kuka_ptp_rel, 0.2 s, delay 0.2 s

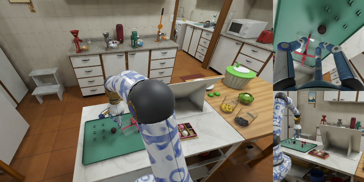R joints -23 21 -8 100 3 59 7, 492 127 90, 1 0 -100, 99 12 1, 24, tips 0 -41 147, 8 5 147, -8 5 147. Torso joints 493. Base. Camera 24 131 651, 77 -19 -61, -24 -97 0

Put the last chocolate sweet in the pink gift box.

PTP_REL {A1 -0.48, A2 1.36, A3 0.25, A4 -0.39, A5 0.09, A6 -0.96, A7 0.67}
